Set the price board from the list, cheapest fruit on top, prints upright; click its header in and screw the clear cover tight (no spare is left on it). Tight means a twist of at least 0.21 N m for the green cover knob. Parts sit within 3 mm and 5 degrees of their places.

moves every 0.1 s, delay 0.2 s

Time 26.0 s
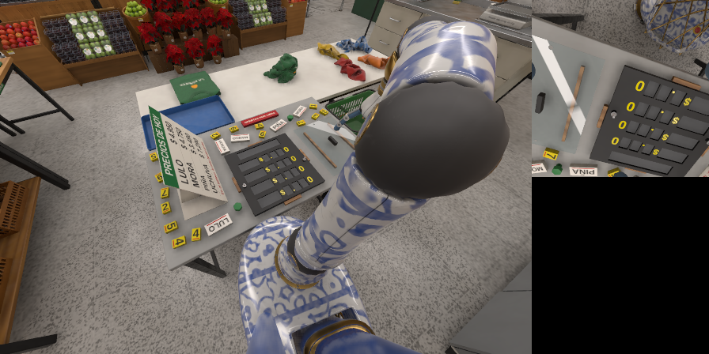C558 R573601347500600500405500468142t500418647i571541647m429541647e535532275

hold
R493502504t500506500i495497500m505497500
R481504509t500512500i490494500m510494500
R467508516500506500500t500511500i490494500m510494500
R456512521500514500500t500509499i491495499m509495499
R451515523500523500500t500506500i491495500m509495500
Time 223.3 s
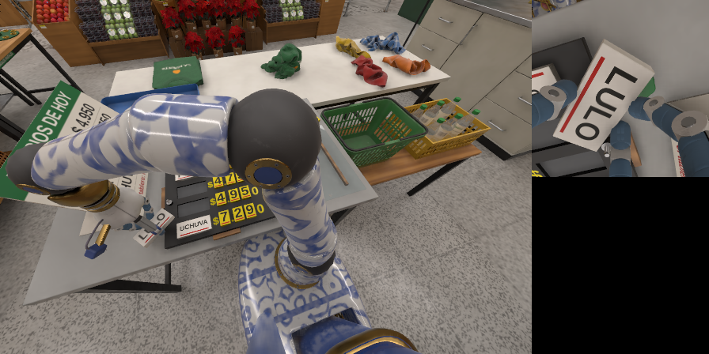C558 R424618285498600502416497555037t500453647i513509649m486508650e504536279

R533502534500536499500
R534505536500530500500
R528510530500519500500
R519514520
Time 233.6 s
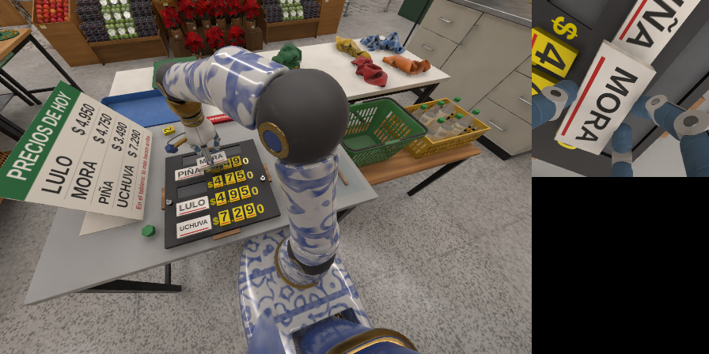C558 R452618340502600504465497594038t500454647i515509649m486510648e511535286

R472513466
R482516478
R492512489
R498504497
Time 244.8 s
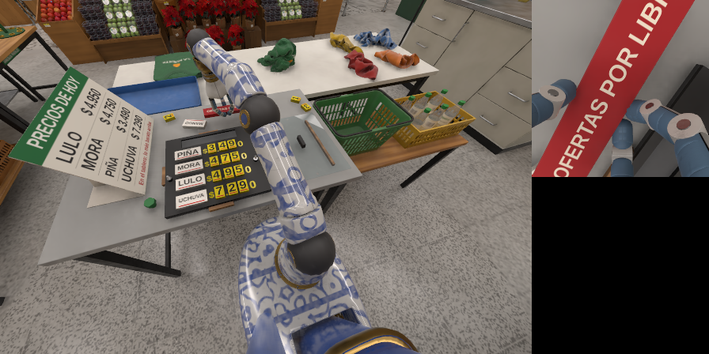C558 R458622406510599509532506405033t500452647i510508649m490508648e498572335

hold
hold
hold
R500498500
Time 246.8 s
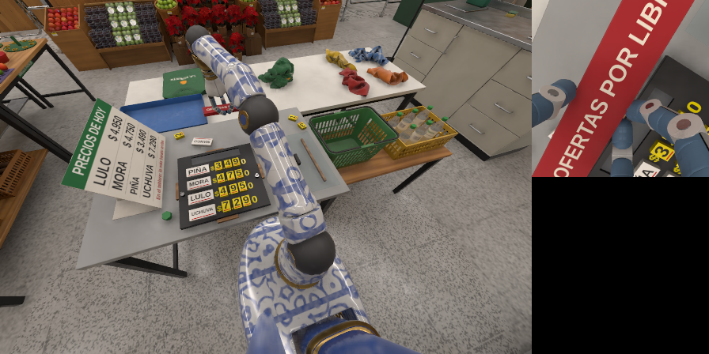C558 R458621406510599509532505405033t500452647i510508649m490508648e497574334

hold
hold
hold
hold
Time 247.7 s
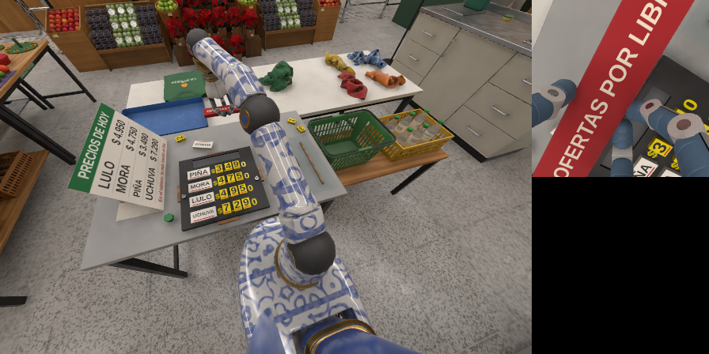C558 R458622406510599509532505405033t500452647i510508649m490508648e498572334

B499462500
B499471500
B500485500
hold
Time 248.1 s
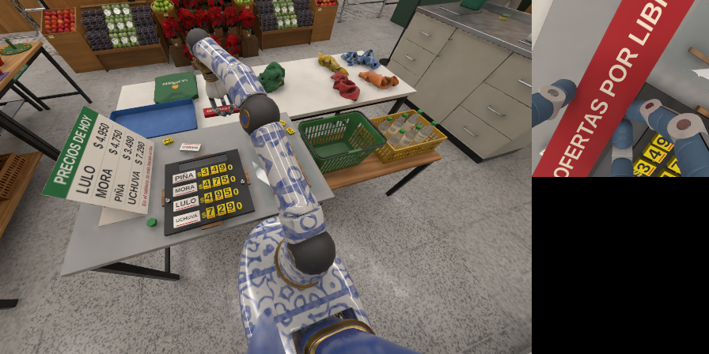C558 R458622406510599509532505405033t500452647i510508649m490508648e496572334

hold
hold
hold
R500499500
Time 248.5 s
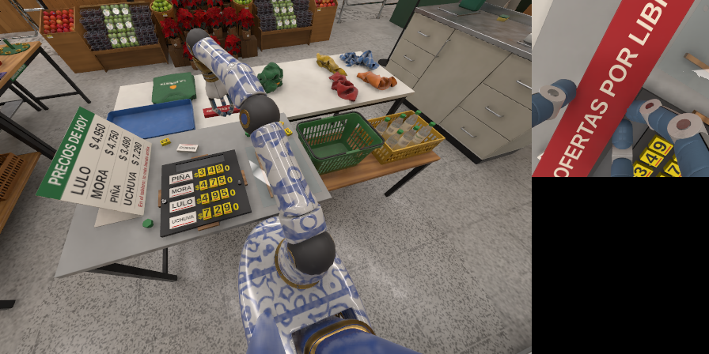C558 R458622406510599509532505405033t500452647i510508649m490508648e498572334

hold
hold
hold
R491503490
R481507479
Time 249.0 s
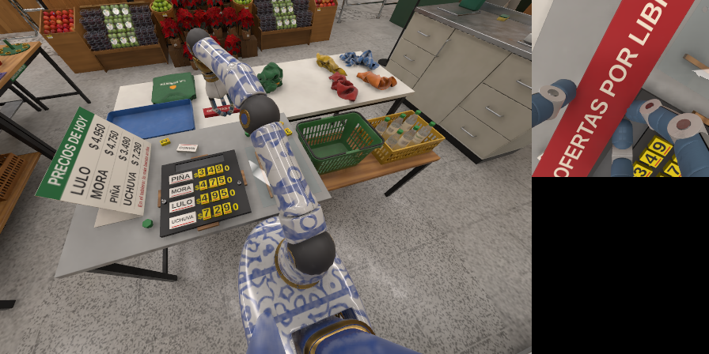C558 R458622406510599509532505405033t500452647i510508649m490508648e498572334

R471515468
R465524462
R463530460500501500500
R463532460
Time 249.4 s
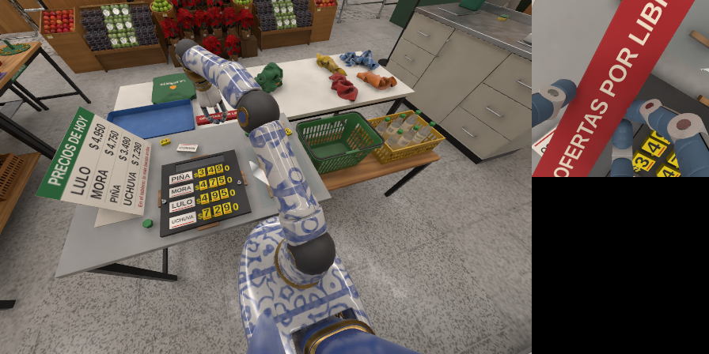C558 R449627396510599509532505405033t500452647i510508649m490508648e497567331

R463534460
R464534460
R464535461
R467535464
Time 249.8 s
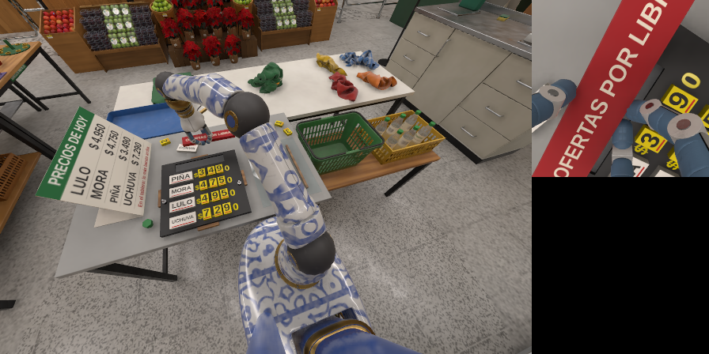C558 R433641379511599509531505405033t500452647i510508649m490508648e492565325

R476533474
R486528485
R495517494
R499506499
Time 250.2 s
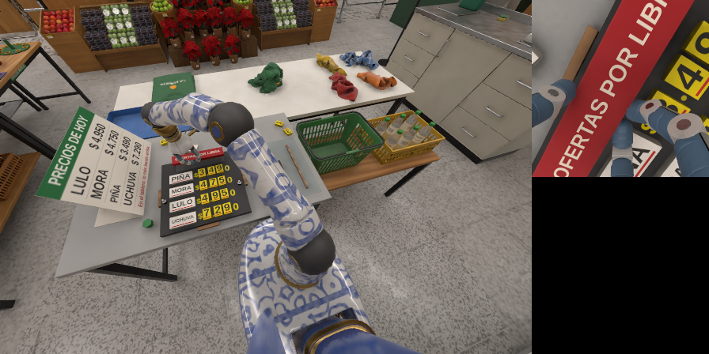C558 R422656366511599509530505405033t500452647i510508649m490508648e483568322

hold
hold
R500499500
hold
R500499500500501499500
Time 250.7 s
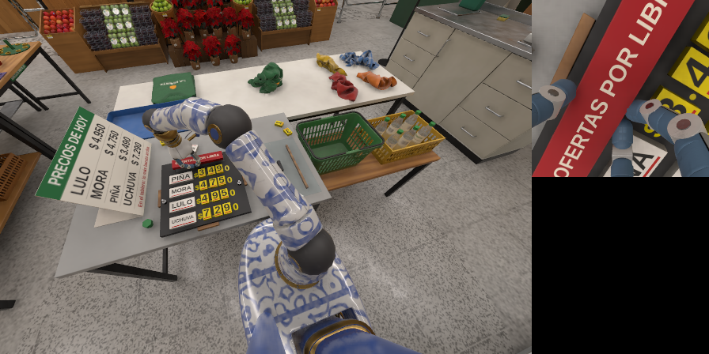C558 R421659365511599509530505405033t500452647i510508649m490508648e482570322

R501499501499502497500
R501502501499501496500
R500505500
R500507499
R500507500
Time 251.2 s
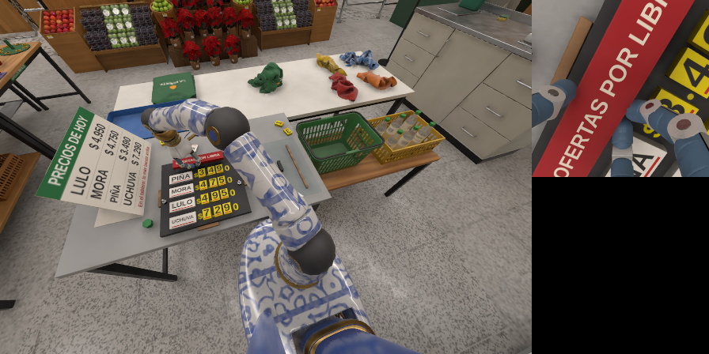C558 R421659365514599508529503404033t500452647i510508649m490508648e480572323

R500505500
R500502500
hold
R501500500
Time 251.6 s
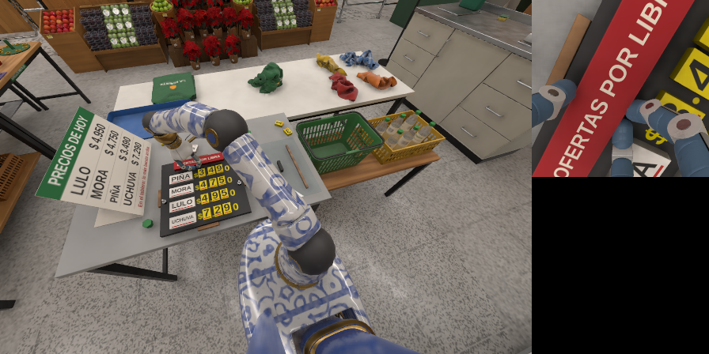C558 R421662365515599508529503404033t500452647i510508649m490508648e480573323

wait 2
Rt500491500i502501500m498501500
Rt500489500i503502500m497502500
Rt500489500
R500500500t500495499m497502500
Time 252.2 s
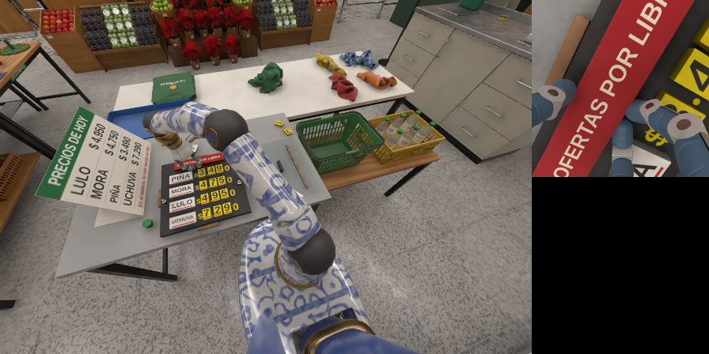C558 R421663365515599508529503404034t500450647i510508649m490508648e480573323

Rt500501500i500499500m499500500
Rt500504500i499499500m501499500
Rm502498500
Rm503498500
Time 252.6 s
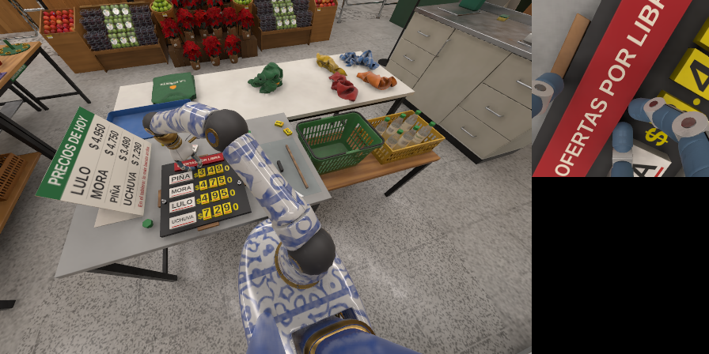C558 R421663365515599508529503404043t500442647i512509649m488510648e480573323

Rm503498500
hold
Rm501499500
Rm499500500
Rm497500500
Rm496501500
R500496500m496501500
R500490500
R502487503499500503500m499500500
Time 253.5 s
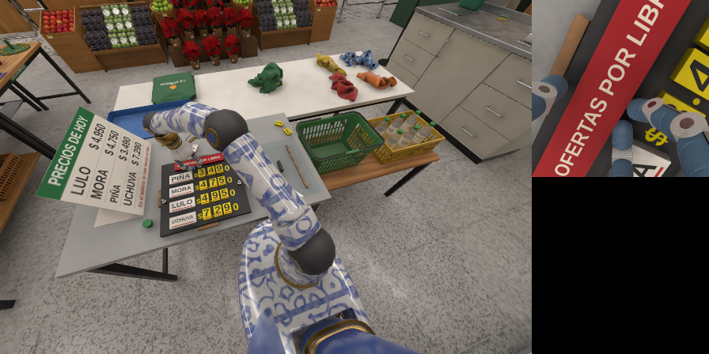C558 R421663365515599508529503404040t500444647i511509649m489509648e480573323

R505488510496500507500i501500500m501500500
R508493515495500509500i503501500m500500499
R508501516495500510500i504501500
R506504511496500508500i504501500m499500499
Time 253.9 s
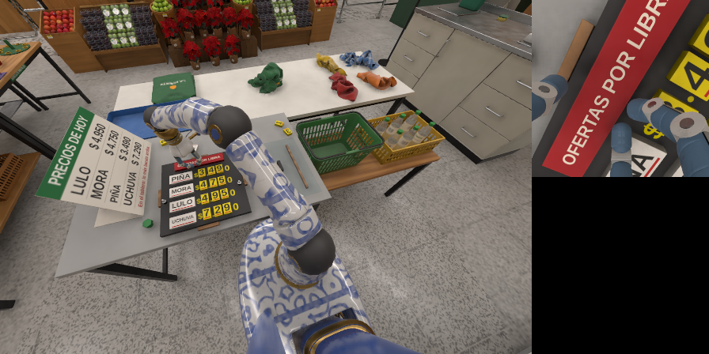C558 R422658367510599505529502404042t500444647i511509649m486509648e483571324

hold
Ri501500499
hold
R500500500i500499499
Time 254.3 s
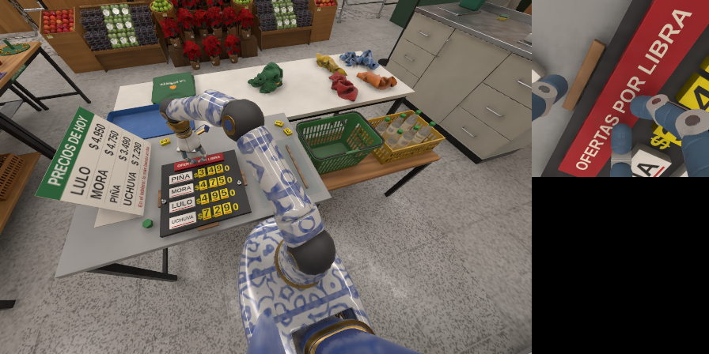C558 R424659371500600500529500404044t500444647i515510649m486509647e489571328

Rt500511500i497498500m503497500
Rt500503502
Rt500503502i497498500
Rt500504502i497498500m503498500
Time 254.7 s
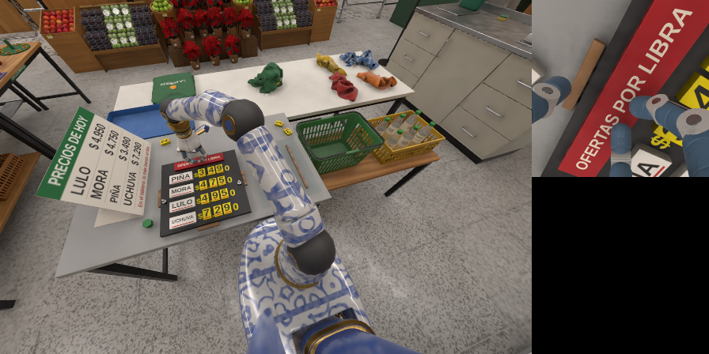C558 R424659371500600500529500404039t500450647i514508648m487508647e489571328

Rt500504502i496498500m503498500
Rt500505502i496498499m503498500
Rt500506501i496497499m503498500
Rt500508501i497498499
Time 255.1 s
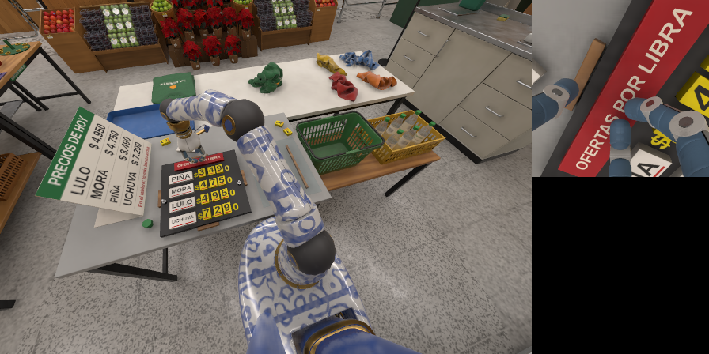C558 R424659371500600500529500404031t500453650i510506648m490505647e489571328

Rt500508500
Rt500508500
Rt500509500
Rt500508500
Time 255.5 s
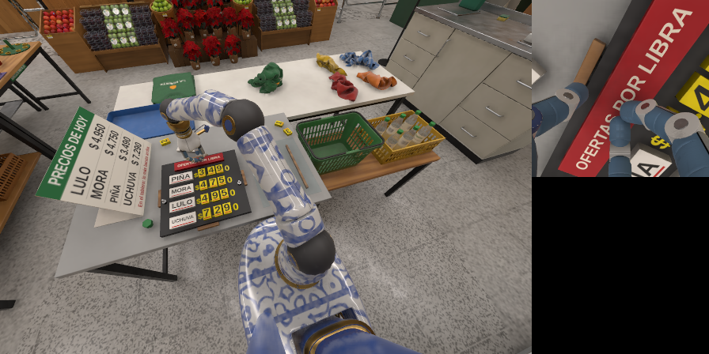C558 R424659371500600500529500404021t500462651i507504647m492504647e489571328

Rt500508499
R500502500t500517496i496498500m504498500
R500504500t500517496m504498499
R500507500t500513497
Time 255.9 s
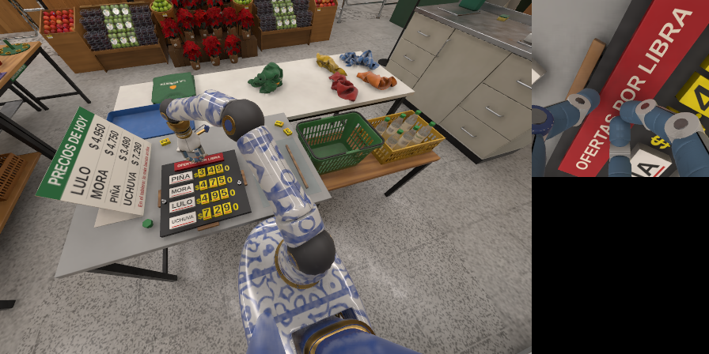C558 R424659371500600500529500404013t500473650i507504647m492504647e489571328

R500508500t500508499
R500508500t500506500
R500511500t500506500
R500512500t500502499i496499499
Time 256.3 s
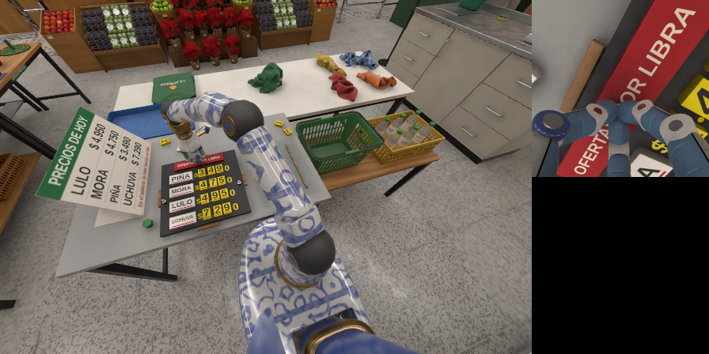C558 R423660372500600500529500404000t500490647i506502648m493502647e488571329

R500512500t500506496i491495495m510496495
Rt500510494i486492492m515493492
Rt500513494i483492490m517492490
Rt500512494m517492490
R499505501t500509495i487494492m514494492
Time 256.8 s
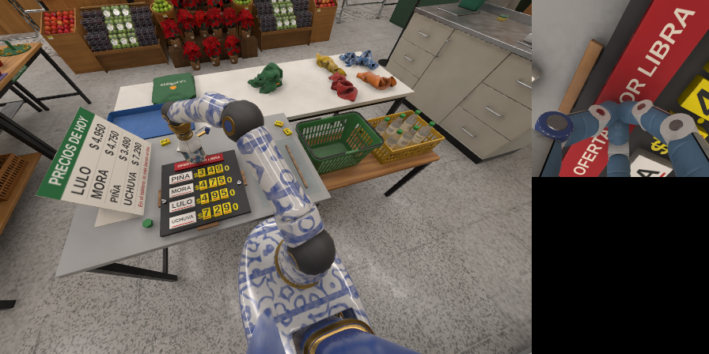C558 R423661372500600500529500404000t500492647i506502647m494502647e488572329

R499495501t500499498i498500497m502500497
R507485500500502500500t500487499i511508499m489508499
R522477498500504500500t500484500i516510500m485510500
R540480497500511500500m486509501
R554490496499521500500
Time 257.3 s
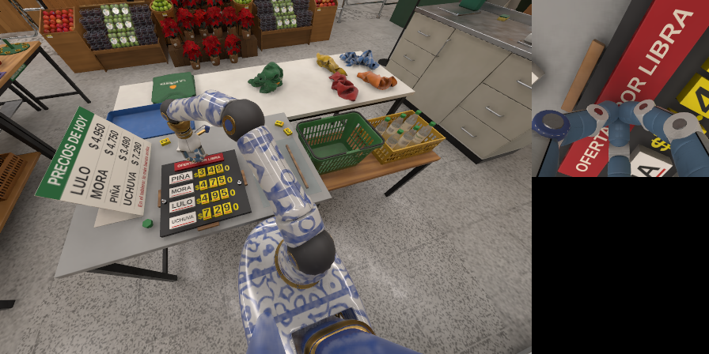C558 R425658371500600500528500404003t500488646i507504645m492504645e490570328

R562496495499529500500
R563498495499534500500
R562499496500537500500
R560499496499538500500
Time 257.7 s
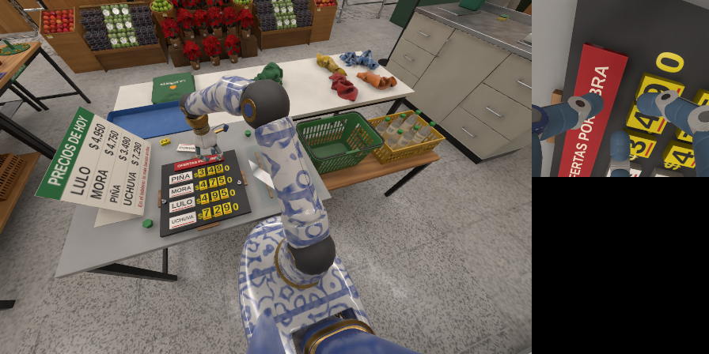C558 R445653370500600500501500400033t500475646i521512647m479512646e503556323

R559499495499539500500
R559499495499539500500
R559499495499538500500
R561499495499536500500
